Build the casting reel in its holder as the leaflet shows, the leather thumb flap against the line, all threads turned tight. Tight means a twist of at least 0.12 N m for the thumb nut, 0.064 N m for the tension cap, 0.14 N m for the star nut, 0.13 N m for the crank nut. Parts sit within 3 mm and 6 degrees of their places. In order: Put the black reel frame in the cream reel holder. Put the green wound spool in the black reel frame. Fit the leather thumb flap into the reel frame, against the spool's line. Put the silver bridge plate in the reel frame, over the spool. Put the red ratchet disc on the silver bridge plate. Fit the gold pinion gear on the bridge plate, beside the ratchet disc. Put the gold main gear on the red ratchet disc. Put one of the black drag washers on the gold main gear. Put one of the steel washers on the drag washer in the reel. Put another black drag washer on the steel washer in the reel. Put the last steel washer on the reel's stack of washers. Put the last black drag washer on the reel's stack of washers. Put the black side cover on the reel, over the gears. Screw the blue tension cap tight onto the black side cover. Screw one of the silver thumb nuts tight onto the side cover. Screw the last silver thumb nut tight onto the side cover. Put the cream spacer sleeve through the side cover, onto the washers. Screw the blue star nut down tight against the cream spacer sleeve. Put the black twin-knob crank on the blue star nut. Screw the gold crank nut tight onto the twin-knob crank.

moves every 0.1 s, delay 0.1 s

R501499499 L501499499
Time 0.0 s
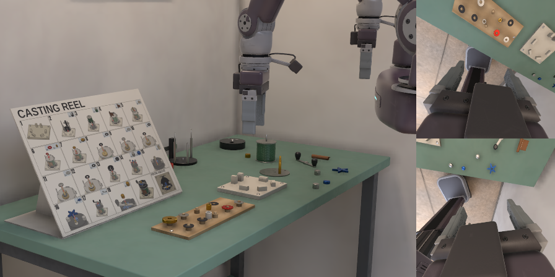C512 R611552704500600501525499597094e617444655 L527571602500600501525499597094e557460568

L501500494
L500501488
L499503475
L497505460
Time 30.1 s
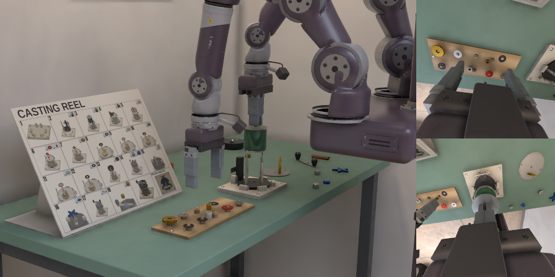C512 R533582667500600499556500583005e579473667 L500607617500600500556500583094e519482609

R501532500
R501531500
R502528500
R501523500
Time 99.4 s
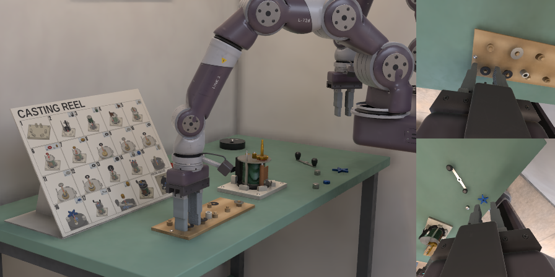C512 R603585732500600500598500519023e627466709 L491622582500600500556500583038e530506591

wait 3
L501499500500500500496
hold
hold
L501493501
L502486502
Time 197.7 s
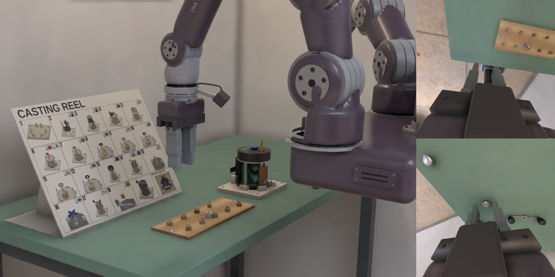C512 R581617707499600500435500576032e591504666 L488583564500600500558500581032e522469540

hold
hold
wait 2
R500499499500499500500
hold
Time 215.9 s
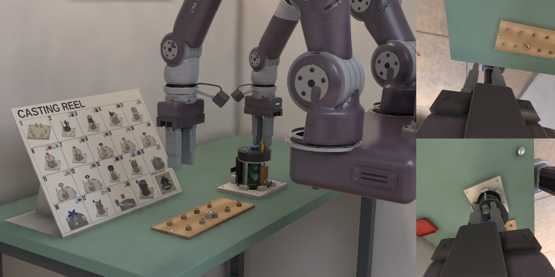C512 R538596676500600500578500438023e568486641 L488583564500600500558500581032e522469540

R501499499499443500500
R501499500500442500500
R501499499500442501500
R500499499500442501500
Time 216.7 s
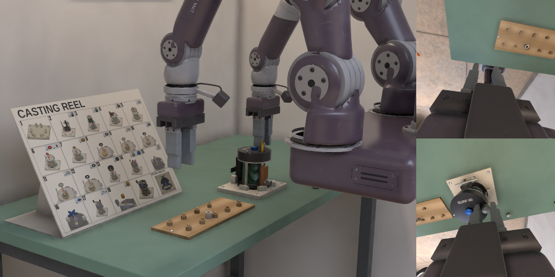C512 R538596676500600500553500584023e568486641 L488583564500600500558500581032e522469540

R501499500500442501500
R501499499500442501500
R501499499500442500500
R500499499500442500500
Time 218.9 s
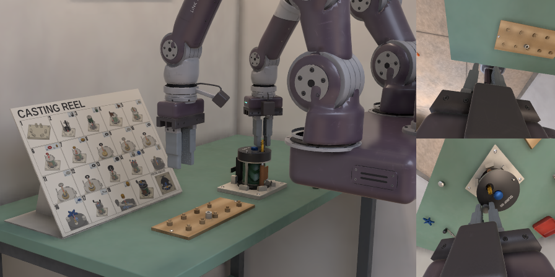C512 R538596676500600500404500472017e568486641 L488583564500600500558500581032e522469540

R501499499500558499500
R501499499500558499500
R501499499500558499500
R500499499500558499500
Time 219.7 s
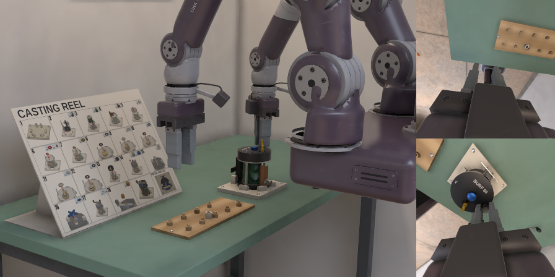C512 R538596676500600500473500596017e568486641 L488583564500600500558500581032e522469540

R501499499500558500500
R501499499500558500500
R501499499500557499500
R501499500500558499500
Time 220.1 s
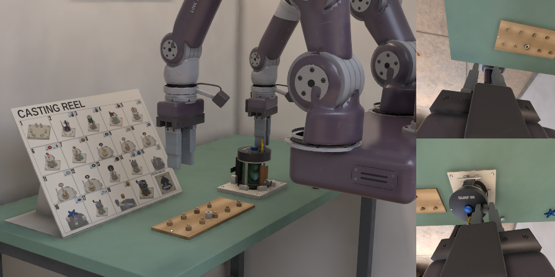C512 R538596676500600500554500584017e568486641 L488583564500600500558500581032e522469540

R501499500500558499500
R501499500501558500500
R501499500501558500500
R501499500501558499500
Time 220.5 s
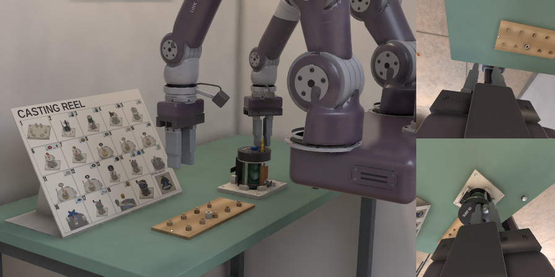C512 R538596676500600500599500517017e568486642 L488583564500600500558500581032e522469540

R501499500500558499500
R501499500500558499500
R501499499500558499500
R502499499501559499500
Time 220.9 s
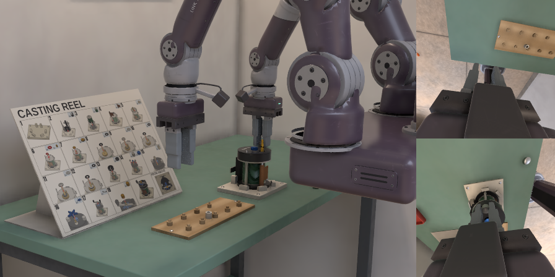C512 R538596676500600500578500438017e568487642 L488583564500600500558500581032e522469540

R502499499501558499500
R501499499500558500500
R501499500500558500500
R501499500500556500500
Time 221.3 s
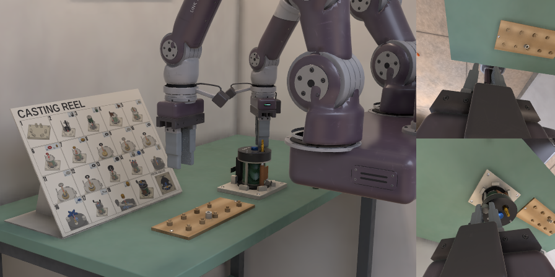C512 R538596676500600500506500400017e568486641 L488583564500600500558500581032e522469540

R501499499500541499500
R501499499500524499510
R501499499500511500506
hold
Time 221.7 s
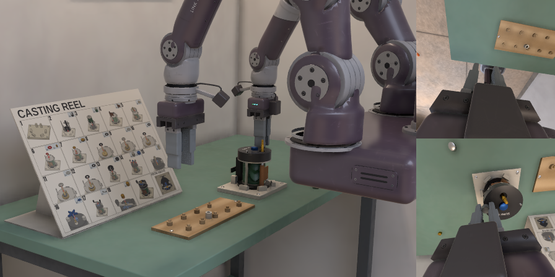C512 R538597676500600500448500415019e568487641 L488583564500600500558500581032e522469540

hold
hold
hold
R501499499500477500500
R501499499500453500500
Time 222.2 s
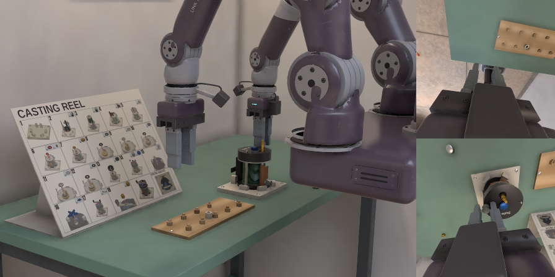C512 R538597676500600500445500416023e568486641 L488583564500600500558500581032e522469540

R501499499500442500500
R500499500500443501500
R500499500500443501500
R501499499500442501500
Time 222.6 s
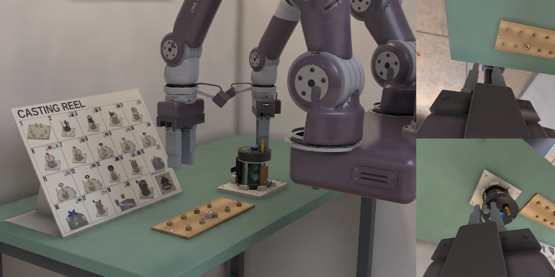C512 R538596676500600500516500401023e568487641 L488583564500600500558500581032e522469540

R501499499500441500500
R501499499500442500500
R500499499500442500500
R501499499500442501500
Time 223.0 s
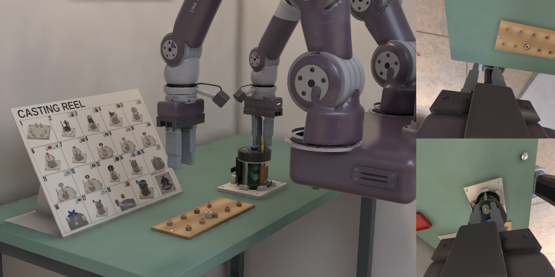C512 R538596676500600500584500446023e568486641 L488583564500600500558500581032e522469540

R501499499499442501500
R501499499499443500500
R500499499500442500500
R500500499500442501500
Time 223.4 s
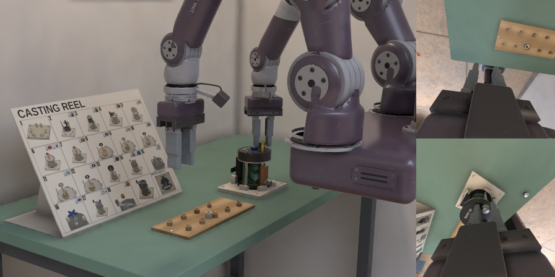C512 R538596676500600500596500526023e568487641 L488583564500600500558500581032e522469540

R501499499500442501500
R501499500500442500500
R501499500500442500500
R500499499500441501500
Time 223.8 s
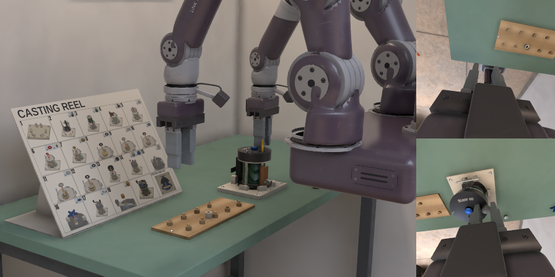C512 R538596676500600500545500589023e568487641 L488583564500600500558500581032e522469540

R501499499500442501500
R501499499500442500500
R501499499500442500500
R500499499500442501500
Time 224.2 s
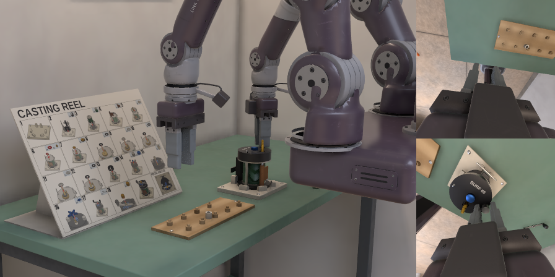C512 R538597676500600500464500593023e568487641 L488583564500600500558500581032e522469540

R501499499500442501500
R501499499500442501500
R501499499500443501500
R500499499500445501500
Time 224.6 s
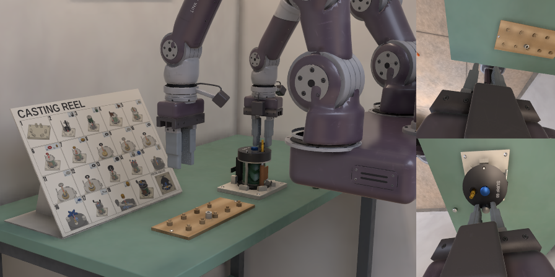C512 R538597676500600500406500535023e568487641 L488583564500600500558500581032e522469540

R500499500500459500500
R500499500500475500489
R501499499500489500500
hold
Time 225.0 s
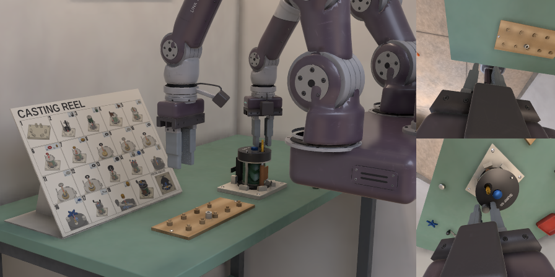C512 R538596676500600500403500476017e568487641 L488583564500600500558500581032e522469540

hold
R501499499500500500493
R501499499500500500504
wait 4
R501499499501524500500
R501499499501547500500
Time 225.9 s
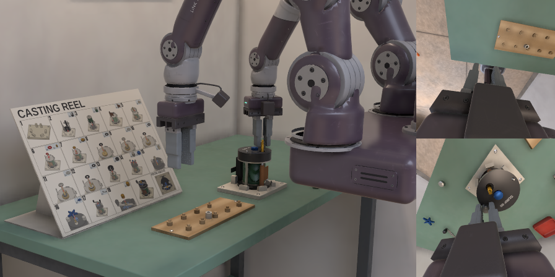C512 R538596676500600500404500472017e568487641 L488583564500600500558500581032e522469540

R501499499500557500500
R500499499500557500500
R500499499500557499500
R500500499500558499500
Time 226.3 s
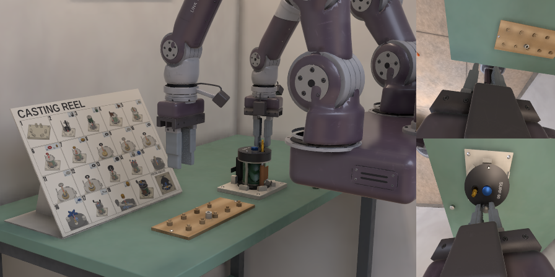C512 R538597676500600500410500544017e568487641 L488583564500600500558500581032e522469540

R500500499500558499500
R500499499500558500500
R500499499500558500500
R500499499500559500500
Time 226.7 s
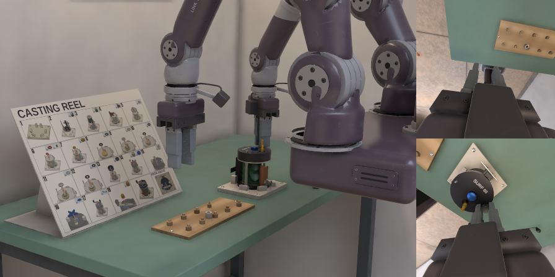C512 R538597676500600500472500596017e568487641 L488583564500600500558500581032e522469540

R501499499500558499500
R501499500500558499500
R501499500500558499500
R501499500501559500500
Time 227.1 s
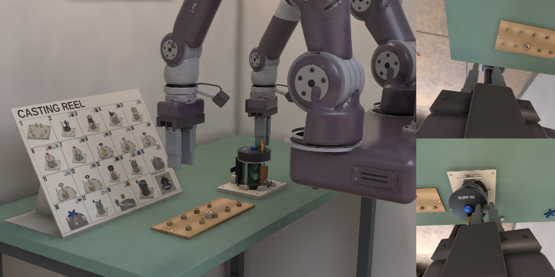C512 R538597676500600500553500585017e568487641 L488583564500600500558500581032e522469540

R501499500501559500500
R501499500501558500500
R501499500500557499500
R501499500500557499500
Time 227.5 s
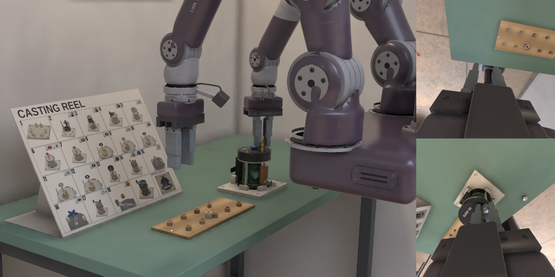C512 R538597675500600500599500516017e568487641 L488583564500600500558500581032e522469540

R501499500500559499500
R502499500501559499500
R502500500501558499500
R502500499501558499500
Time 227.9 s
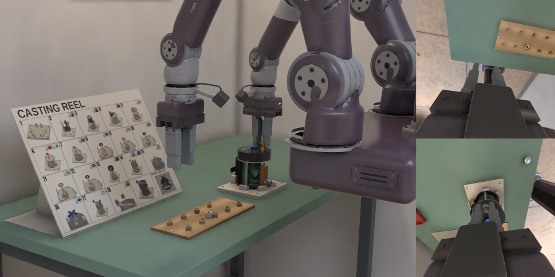C512 R537597676500600500578500437017e568487641 L488583564500600500558500581032e522469540

R502500499500558499500
R502500499500558500500
R502500499500558500500
R502500499500556499500
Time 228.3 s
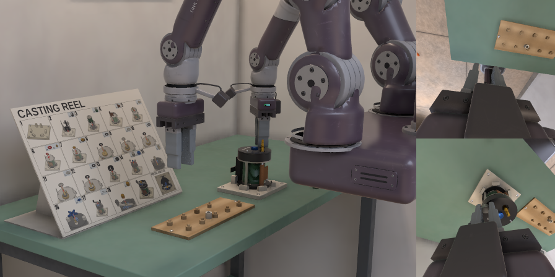C512 R538597676500600500506500400017e568487641 L488583564500600500558500581032e522469540

R502500499500541499500
R501499499501524499510
R501499499500511500506
hold
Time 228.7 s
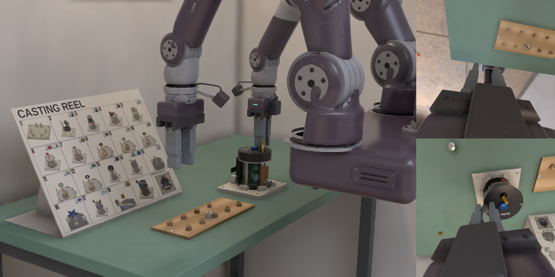C512 R538597676500600500448500415027e568487641 L488583564500600500558500581032e522469540

hold
hold
hold
R500499499501476500500
R501499499500453500500
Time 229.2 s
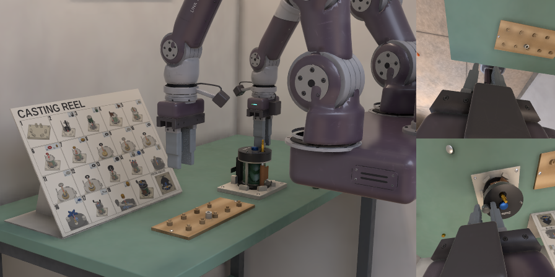C512 R538597676500600500445500416023e568487641 L488583564500600500558500581032e522469540

R501499499500443500500
R501499500500442501500
R500499500500441501500
R501499499500442500500
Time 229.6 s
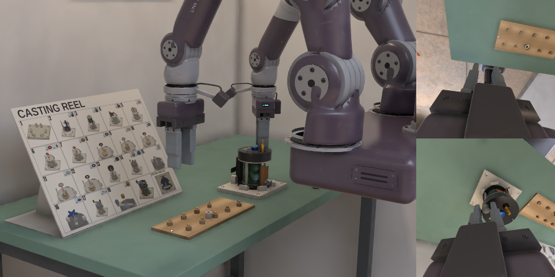C512 R538597676500600500516500401023e568487641 L488583564500600500558500581032e522469540

R501499499500443500500
R501499499499442500500
R500499499499442501500
R500500499500442501500
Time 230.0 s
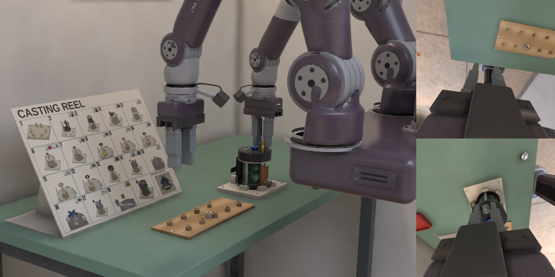C512 R538597676500600500584500446023e568487641 L488583564500600500558500581032e522469540

R501500499500442501500
R501499499500443500500
R501498499500441500500
R500499499500441500500
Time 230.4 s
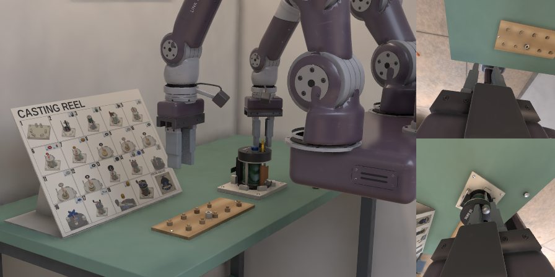C512 R538597676500600500597500526023e568487641 L488583564500600500558500581032e522469540

R500499499500442500500
R501499500500442501500
R501499500500442501500
R501499499500442500500
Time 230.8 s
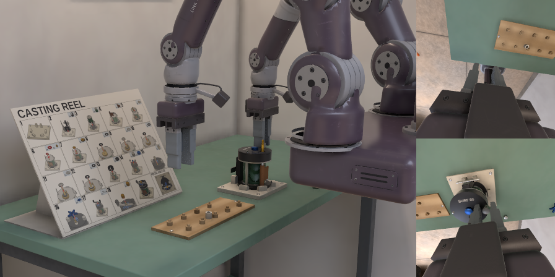C512 R538597676500600500544500590023e568487641 L488583564500600500558500581032e522469540

R500499499500443500500
R500499499500442500500
R501499499500443501500
R501499499500442501500
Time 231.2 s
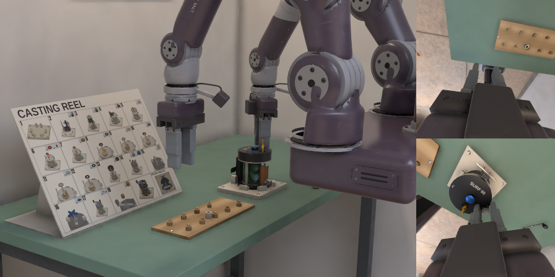C512 R538597676500600500463500593023e568487641 L488583564500600500558500581032e522469540

R501499499500442500500
R501499499500442500500
R500499499500442501500
R500499500500445501500
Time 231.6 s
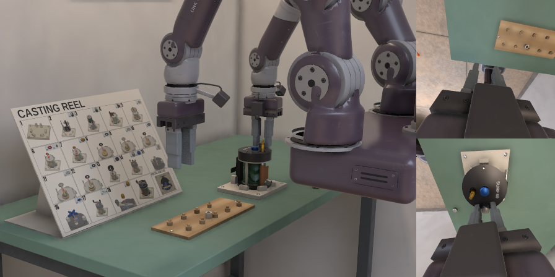C512 R538597676500600500406500535023e568487641 L488583564500600500558500581032e522469540

R501499500500459500500
R501499499500476500488
R501499499500489500500
hold
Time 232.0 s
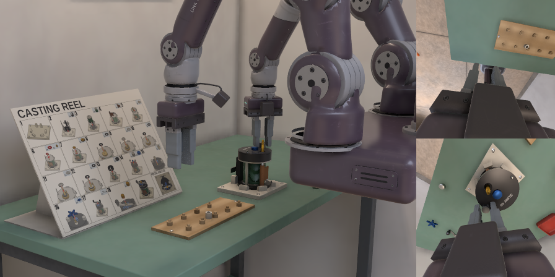C512 R538597676500600500403500476017e568487641 L488583564500600500558500581032e522469540

hold
hold
R501499499500500500490
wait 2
R501499499500524500500
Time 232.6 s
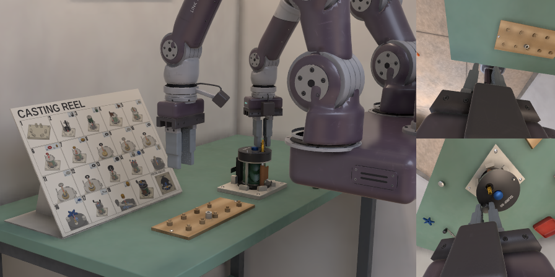C512 R538597676500600500404500472017e568487641 L488583564500600500558500581032e522469540

R501499499500548500500
R500499499500559500500
R500499499501560500500
R500499499501560499500
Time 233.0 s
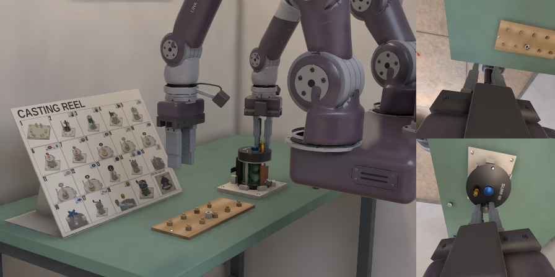C512 R538597676500600500407500537017e568487641 L488583564500600500558500581032e522469540

R500499499500559499500
R500499499500561500500
R501499499500560500500
R501499499500560499500
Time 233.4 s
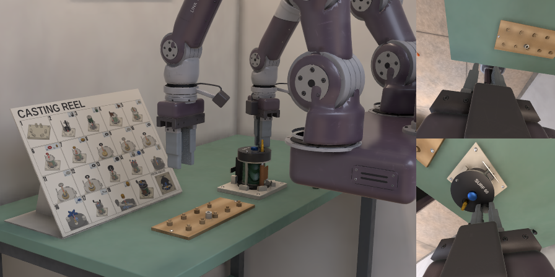C512 R538597676500600500468499595017e568487641 L488583564500600500558500581032e522469540

R500499499500560499500
R500499499500560499500
R500499499500560500500
R501499499500560500500
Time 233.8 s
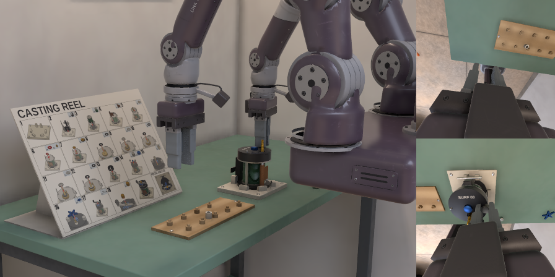C512 R538597676500600500551500586017e568487641 L488583564500600500558500581032e522469540

R501499500500560500500
R501499500500560499500
R501499500500560499500
R501499500501560499500
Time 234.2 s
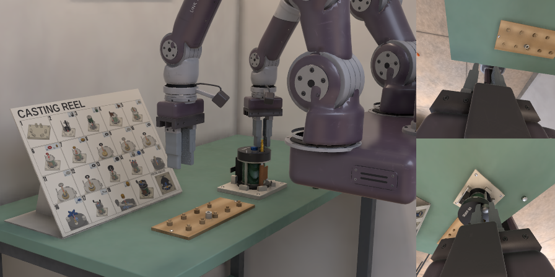C512 R538597675500600499598500518017e568487641 L488583564500600500558500581032e522469540

R501499500501561500500
R502499499501560500500
R501499499500557500500
R501499499500543499500
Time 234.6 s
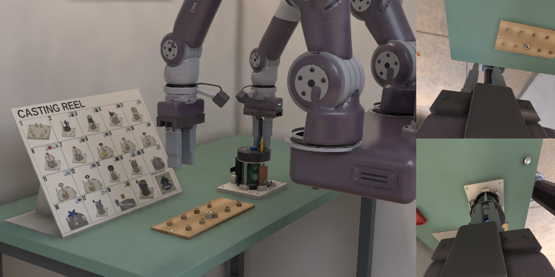C512 R538597676500600500578501437017e568487641 L488583564500600500558500581032e522469540

R501499499500526499500
R501499499500512500500
hold
hold
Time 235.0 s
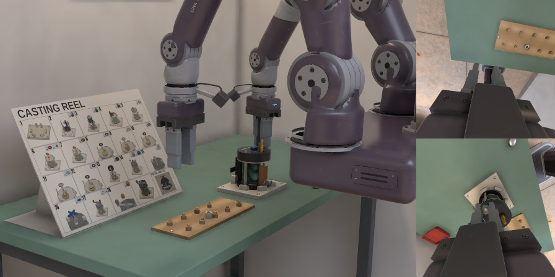C512 R538597676500600500553500415017e568487641 L488583564500600500558500581032e522469540

R500499499500508500500
R500499499500514500500
R501499500500517500500
R501499500500516500500
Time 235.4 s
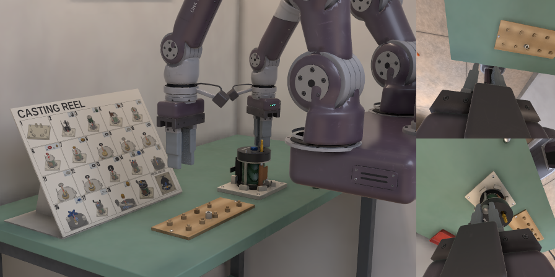C512 R538597676500600500542500409017e568487641 L488583564500600500558500581032e522469540

R501499500500511500500
hold
hold
R500499499501507500500
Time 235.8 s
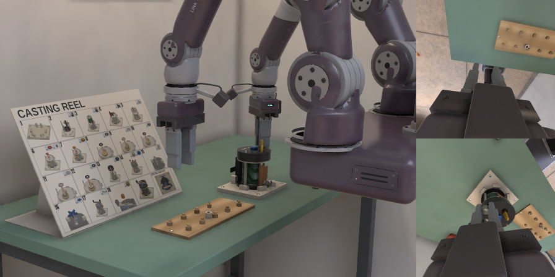C512 R538597676500600500530500405016e568487642 L488583564500600500558500581032e522469540

R500499499501513500500
R500499499500516500500
R500499500500516500500
R501499500500511500500
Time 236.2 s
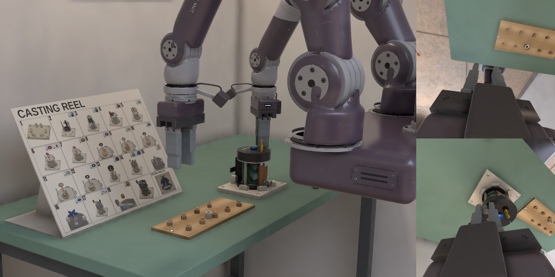C512 R538597675500600500514500401016e568487641 L488583564500600500558500581032e522469540

R501499500500505500500
hold
hold
R501499500500508500500
